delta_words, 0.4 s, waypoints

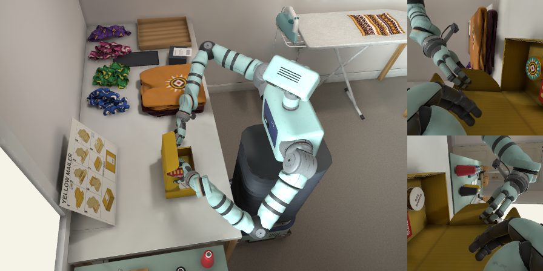R -97 1199 829, -61 72 -33, 27 -21 -94, 55, tips 12 0 104, 18 68 106, 4 66 106. L -72 1197 666, -68 72 13, 3 20 -98, 51, tips 12 -2 104, 18 -67 105, 3 -66 105. Base. Camera 1368, 3 81 59, 100 -4 0

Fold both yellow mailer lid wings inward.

R left 1 up 1 away 2 tipaway 1 ccw 3 tipright 2 close 10t501502500i500492500m500490500 L right 1 near 2 cw 3 tipright 2 close 9t501498500i500507500m500508500 B500500500
